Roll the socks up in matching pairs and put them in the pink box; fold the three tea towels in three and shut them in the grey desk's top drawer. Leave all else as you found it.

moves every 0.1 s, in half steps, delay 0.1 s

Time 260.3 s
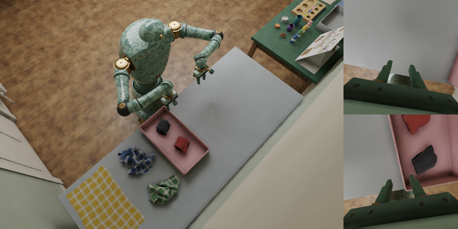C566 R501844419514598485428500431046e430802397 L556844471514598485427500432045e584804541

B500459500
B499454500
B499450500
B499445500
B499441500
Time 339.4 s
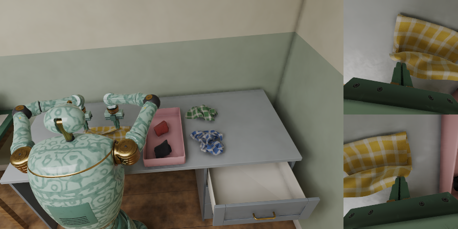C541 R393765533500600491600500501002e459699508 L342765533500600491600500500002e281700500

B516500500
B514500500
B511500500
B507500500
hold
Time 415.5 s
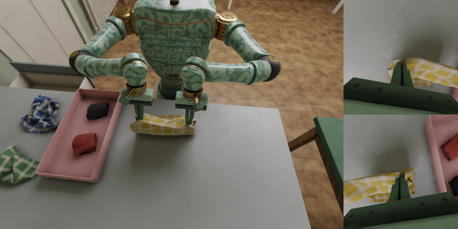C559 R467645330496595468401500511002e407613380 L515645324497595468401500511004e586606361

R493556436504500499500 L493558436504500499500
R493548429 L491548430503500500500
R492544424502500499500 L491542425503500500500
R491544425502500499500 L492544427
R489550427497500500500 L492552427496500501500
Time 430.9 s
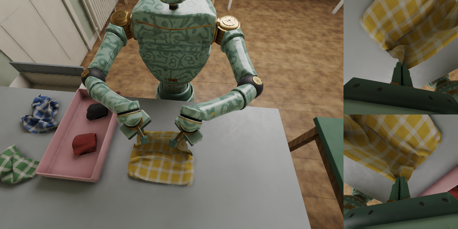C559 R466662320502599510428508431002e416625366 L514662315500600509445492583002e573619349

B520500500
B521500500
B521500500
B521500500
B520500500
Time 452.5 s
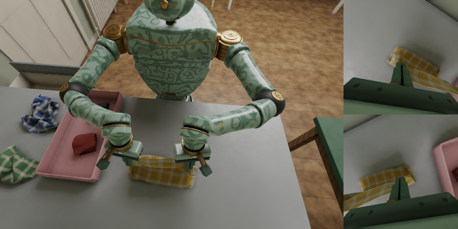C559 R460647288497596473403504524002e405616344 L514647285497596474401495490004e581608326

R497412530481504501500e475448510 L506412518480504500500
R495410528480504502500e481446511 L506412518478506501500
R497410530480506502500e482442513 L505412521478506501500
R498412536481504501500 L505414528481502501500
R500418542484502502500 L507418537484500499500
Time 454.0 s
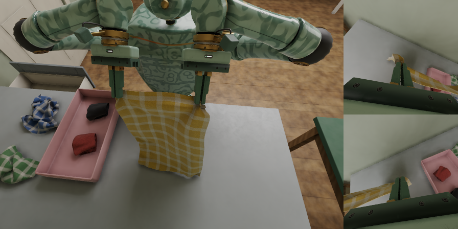C559 R463584319493574433404512524002e398567363 L518583313492574433401487499004e591566345

R501418546485500503500 L507418544484498499500e500452542
R500424542485500503500 L508422541486500500500
R500450527490500503500 L507450527490500500500
R498478511
hold
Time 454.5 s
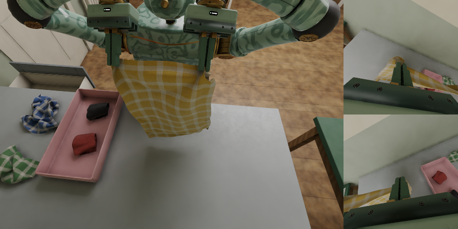C559 R464569328492567426403513522002e400557372 L518569322491567426401486499003e591557353

hold
hold
hold
B498500500
B490500500
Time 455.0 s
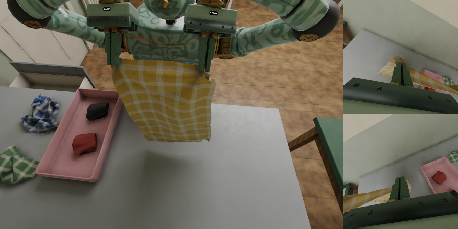C559 R463569327492567426403513522002e400557372 L518569322491567426401486499003e591557353

B476500500
R497494510 B461500500
B450500500
B443500500
B440500500
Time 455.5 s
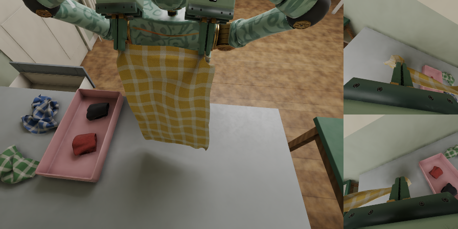C559 R465569345492567426403513522002e401557386 L520569339491567426401486499003e592557367

B441500500
B448500500
B459500500
B473500500
hold
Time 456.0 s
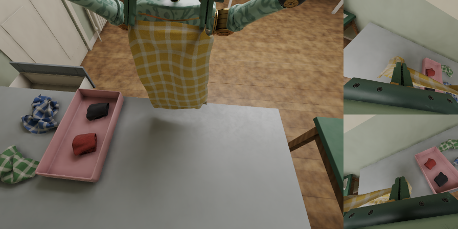C559 R468569372492567426403513522002e404557413 L523569366491567426401486500003e595557394

hold
hold
hold
hold
hold
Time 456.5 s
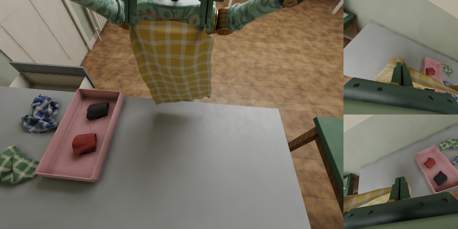C559 R468569372492567426403513522002e405557416 L523569366491567426401486499003e596557397

hold
hold
hold
R500498503500500500500 L500498503500500500500
hold
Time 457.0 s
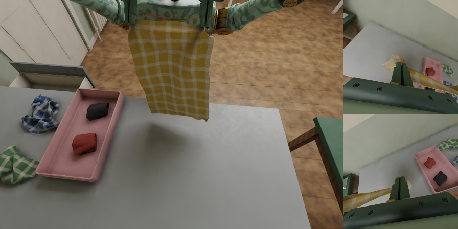C559 R468569372492567426403513522002e405557416 L523569366491567426401486499003e596557397

hold
hold
hold
hold
hold
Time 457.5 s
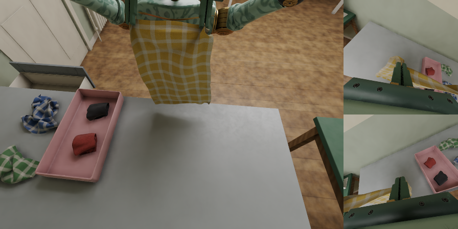C559 R469569372492567426403513522002e405557416 L523569366491567426401486500003e595557397

hold
hold
hold
hold
hold
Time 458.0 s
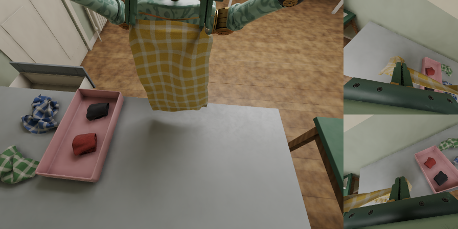C559 R469569372492567426403513522002e405557416 L523569366491567426401486500003e595557397

R497542490 L501542487500500497500
R499582478503500500500 L497582475505500497500
R496586464507500500500e490550458 L496588461508500497500e501548457
R493566456510502500500e494548460 L496568456510500497500e497546458
R491554457510502500500e496548464 L496556456509500499500e495546459
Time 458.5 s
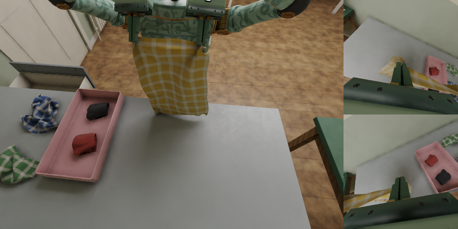C559 R468583367492569428403513523002e403564411 L522583361492569429401487499003e596563392

R493550456510500500500 L496550454509500499500
R492540444509500499500 L495542442509500499500
R490532431509500499500 L494532430508500497500
R488526425509500499500 L494528423508500497500
R487524423507500500500e513548466 L493526421508500497500
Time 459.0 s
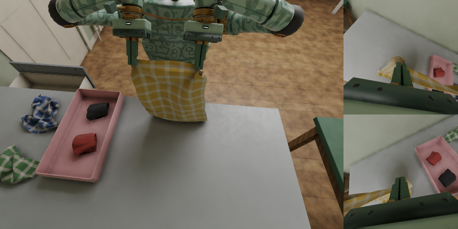C559 R467594352493575435404512524002e403575402 L521593346492575434401488498003e594574383

R490522424506500501500e518550463 L493524421506500498500
R490524424506500501500 L494526423506500498500
R489530429506500501500 L496532429506500498500e474548474
R488538435506500501500 L497540434506500498500
R490542438504500499500 L496544436504500499500
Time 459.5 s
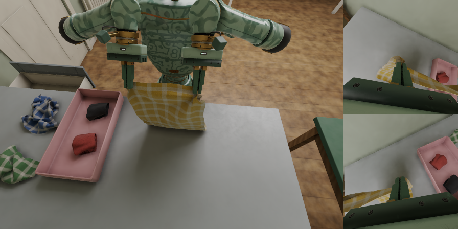C559 R465601333493580440404511525002e408587394 L518601327493580440401489497003e587585376

R490542438504500499500 L496544436504500499500
R490540438504500499500 L496542436504500499500
R489540437506500501500 L496542436503500498500
R489542437e530542481 L496544436503500498500
R490542438503500500500 L496544436506500498500
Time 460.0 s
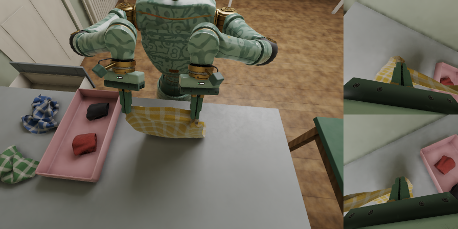C559 R463611317494583445404510525002e414597388 L516611311493583444401490497003e581595371

R488542439504500499500 L496544436
R488538442506502501500 L498540442503500498500
R492524464 L500526463
R495508486498500501500
R496498501
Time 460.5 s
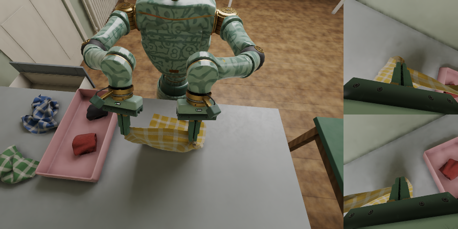C559 R462620304494585448404509526002e423603384 L515620298494585447401490497003e571601369

hold
L504504499
hold
hold
hold
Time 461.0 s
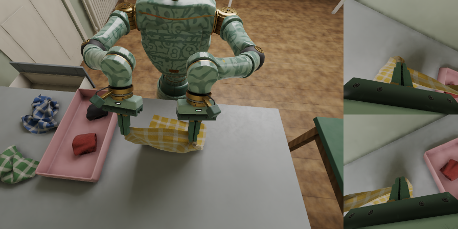C559 R462620304495585447404510525002e422604384 L515620298493585447401490497003e572601369

L504500499
hold
hold
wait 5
R499500506501502502500 L508502504502500499500
R518500529504506502500 L524502520506504498500
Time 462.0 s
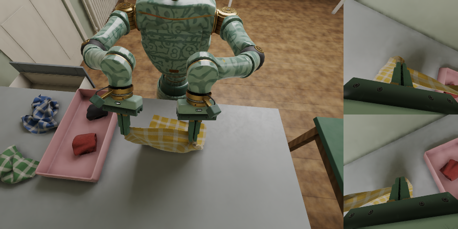C559 R462620304495585447404510525002e422604384 L515620298493585447401490497003e571601369

R538500556507510500500 L546504536508508497500
R551500572510512500500 L558506547509512496500
R550504573510512500500 L556510551510512497500
R537522572508508501500 L542526556510508497500
R521542571507504500500 L529544561509504496500
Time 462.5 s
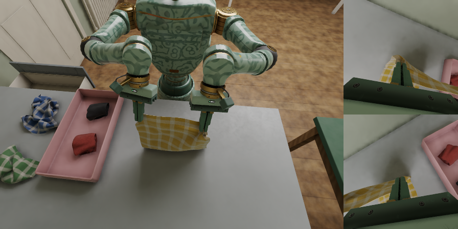C559 R473622320491588453406508534002e422600385 L526623310490588454401491505003e587603372

R514552571509502499500 L522554565508502494500
R513554569509502499500 L521556564508502497500
R515552568507502500500 L522556565508502497500
R515554568507502500500 L522556565508502497500
R514554571507502500500e487514502 L521556566508502497500e537526518
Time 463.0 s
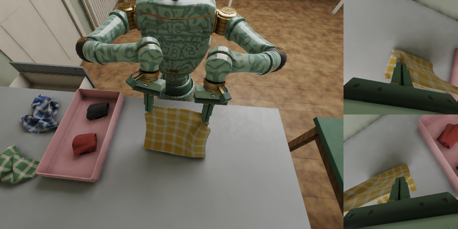C559 R477634336491590457407508536002e417602386 L530635325491590458400492506003e597608375

R514554571507502500500e491516501 L519554565508502497500e536526519
R516554570507502500500e496514501 L519554565508502497500e534524520
R515552568507502500500e498512501 L519554565508500497500
R513556569509502499500e500518500 L521560566508500497500
R512560568509502499500e502522499 L519562565508500497500
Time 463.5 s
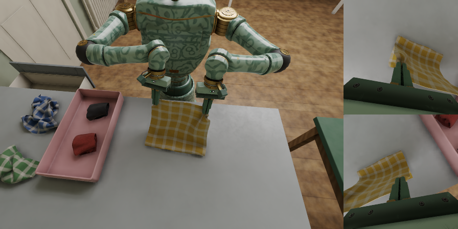C559 R482648354491592462408507538002e415606386 L535649341491593463400493506003e607614380

R512564568510500500500e503528498 L518566563509500496500
R513564567509500499500 L518564563509500496500
R513564567509500499500 L519564565508502497500
R513564567509500499500 L518566566508502497500
R513562567509500499500 L518564566508500497500
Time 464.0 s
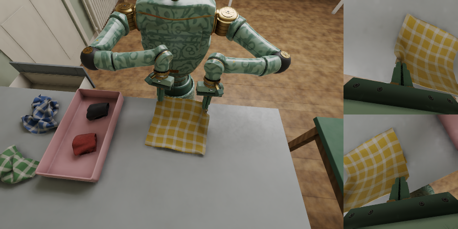C559 R486666372493595469408506539002e417615386 L539666360492595470400494506003e614622387

R512562565509500499500e516542498 L518564563509500496500
R510554555509500499500e513542501 L516556553509500496500
R507548544510500500500e510540503 L512550541509500496500
R505544538510498500500 L510546535509500496500
R504542534512498499500 L509542533509502496500
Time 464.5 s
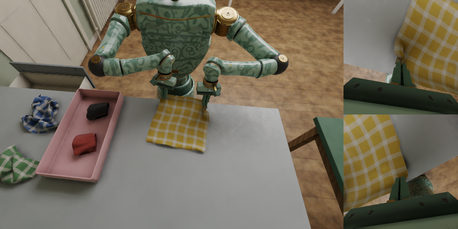C559 R489679384494597476408504539002e420623386 L542679371494597476400496505003e617627391

R502526523 L508528521
hold
R498502504 L504502502502500499500
hold
hold
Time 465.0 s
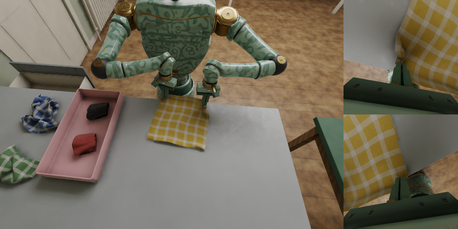C559 R490683387495598479408503539002e421627387 L543683375495598480400496505003e617630393

R498500501500500500538 L502502499499500498537
R497504502 L502504499
R498504501500500500538 L501502502500502497531
R498486497503496500500 L498484497502506496500
R496464491506492501500 L497464490502510496500
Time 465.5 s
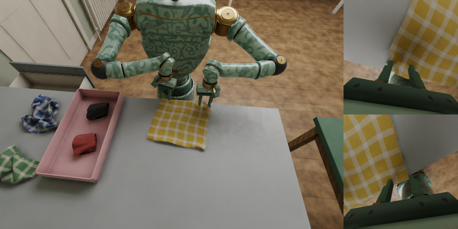C559 R489684387495598480408503539042e420628387 L543684375496598480400497506042e617630393

R493452487506488501500 L497454485503512498500
R493454480506488501500 L496456481505512497500
R489474457510490500500e480498507 L491474457509508496500
R480496431514490500503e475522513 L488494432514506495503
R474508415516490498500e478530514 L485506417515504497500
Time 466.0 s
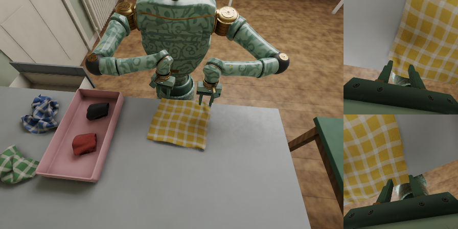C559 R486675378497599488404500529044e416624388 L541675365498599487401500515045e613624387

R475508414515490497500e489524508 L484508416515502497500
R477508416513490498500e499520506 L485508417515502497500
R478508422513492498500e508514501 L487506423513504498500
R485504449509494499500 L492502451508502497500
R494502482502498499500 L497502482502500499500
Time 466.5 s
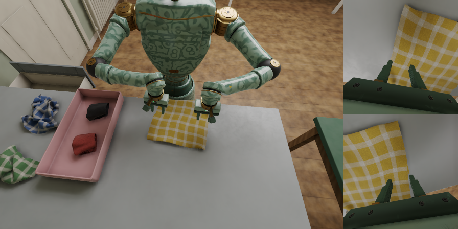C559 R481677358500600501402499521045e415628389 L537677346501600500402501518045e602625379

hold
R501498502
hold
hold
hold
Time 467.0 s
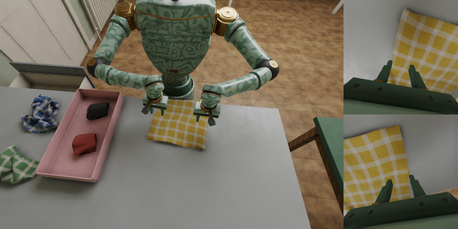C559 R481677358500600500402500521045e415628389 L537677346501600500402501518045e601625379

R500498500 L500500500
L500500500
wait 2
R502516499 L499514498500504500500
R503534498500502500500 L498530497500506500500
R504544495 L497540495500506500500
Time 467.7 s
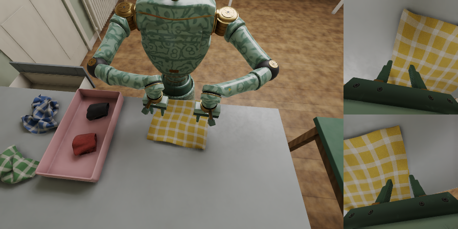C559 R481678357500600500402500521045e416629389 L537678345501600500402501519045e601626379

R502540496500502500500 L497538495500506500500
R502532499 L499532498
R500526500 L500524500
L500514500
R500504503
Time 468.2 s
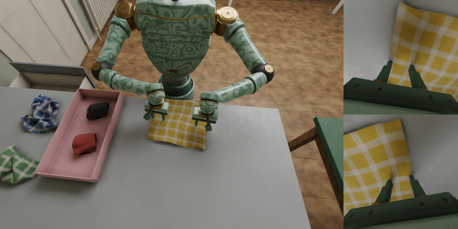C559 R482688356500600500403500523045e417636390 L537688344501600500403501523045e600632380

R501498502500500500497
R500500500500500500496 L500498503500500500497
hold
R498498501500500500503
hold
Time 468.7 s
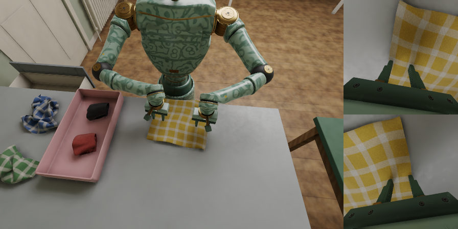C559 R482688356500600500403500522041e417636390 L537688344501600500403501523042e599632380

hold
hold
R501500502 L501500502498500501503
R501502502 L501502502
R501506502 L500504500500500500497
R500506500 L500506500
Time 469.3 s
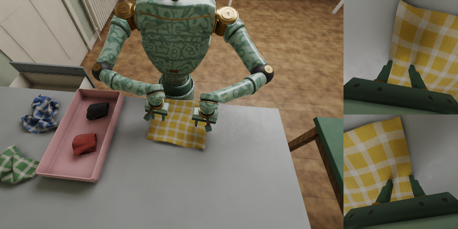C559 R482688356500600500403500522044e417636390 L537688344500600499403500523045e600632380

R500508500500500500495 L498506501500500500497
R503508500 L497506502
R504506499500500500490 L494506502500500500494
R506506501 L494506502
R506506501500500500493 L494506502501500502494
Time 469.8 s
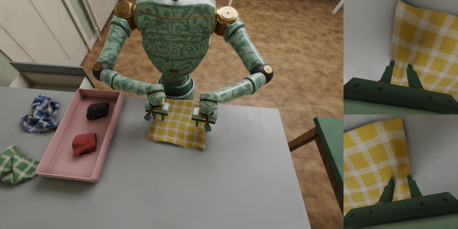C559 R482688356500600500403500522034e418636390 L536689344500600499403501522034e599632380

R507506500 L492506503
R507506500500500500494 L492504503500500500494
R507506500 L492504503
R507506500500500500495 L492504503500502500495
R509504499 L492506503
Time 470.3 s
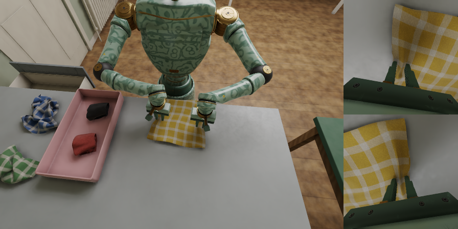C559 R484688356500600500403500523017e419636390 L535688345500600499403501522017e598632379

R507504500500500500494 L492504503501500502494
R506506498 L492504503
R506506498500500500496 L494506502502500499496
R507506500 L494506502
R507504500 L492504503
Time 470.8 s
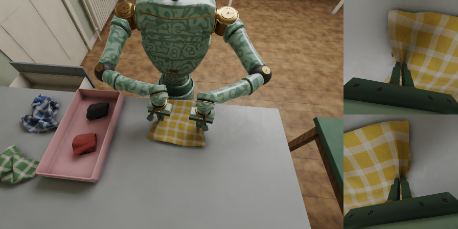C559 R485688355500600500403500523007e421636389 L533689345501600500403501523007e597632379

R507506500 L492504503
R507506500500500500495 L492504503500500503495
hold
L498506501
hold
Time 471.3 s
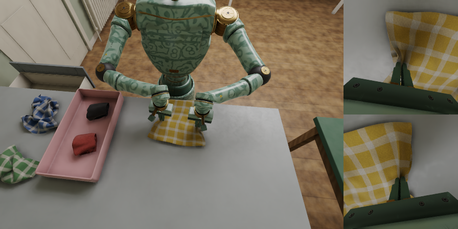C559 R486688355499600500403499523002e422635389 L532688345500600499403500523004e596632378

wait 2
R499494498502498499500 L499494498502498499500
R499480496500496497500 L499480496
R497464492499496498500 L500464490498498501500
R497454492496498501500 L501454492495500503500
R497450492494500502500 L501450492494500502500
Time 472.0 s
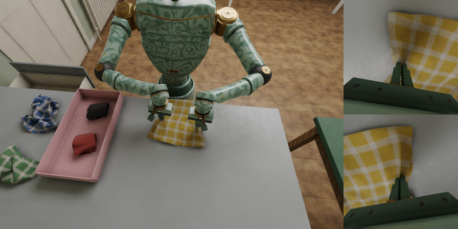C559 R486685354500600500402501521002e421633388 L532685344500600500402500521004e596630378

R497454492494500502500 L501454492493500500500
R498472494496500501500 L501470492
L500488497
hold
hold
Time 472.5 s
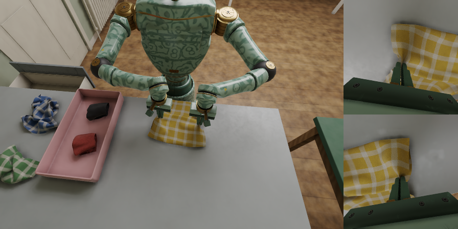C559 R485676352500600495402500521002e420627387 L532676342499600495402500521004e597625377

hold
hold
R501514504 L499512506501500502500
R501530509503500500500 L499524508503500500500
R503538510504502499500 L500530510504502499500
R503538508504502499500 L500530510504502499500
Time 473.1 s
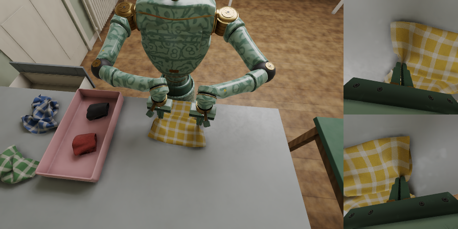C559 R486680353499600497402500521002e421630387 L532679343499600497402500521004e597627377

R503538508504502499500e506532508 L498530511504502499500
R501536509 L499528508
R500522507502500499500 L499518506503500500500
R500508503
hold
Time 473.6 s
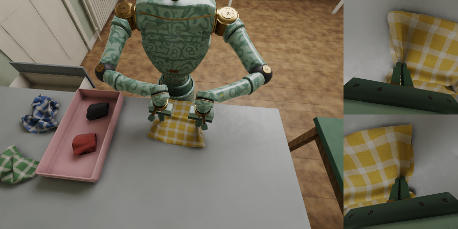C559 R486688355500600500402500522002e422636389 L532686345500600500402500522004e597630378

hold
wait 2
R500502500500500500510
R498502501500500500507
R495502503500500500503
R491500504
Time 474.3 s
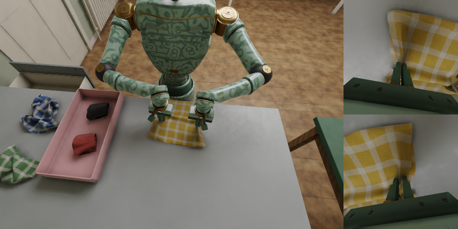C559 R486688355500600500402500522009e422636389 L532686345500600500402500522004e597630378

R490500503500500500508
R490500503
R492502503500500500508
R492502503
R490502503501500502509
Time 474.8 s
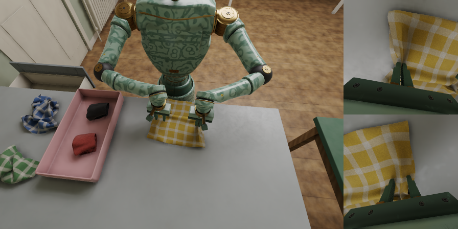C559 R484688355500600500402500522031e419636389 L532686345500600500402500522004e597630378

R490502503
R490502503500500500508
R491502504
R491502504
hold
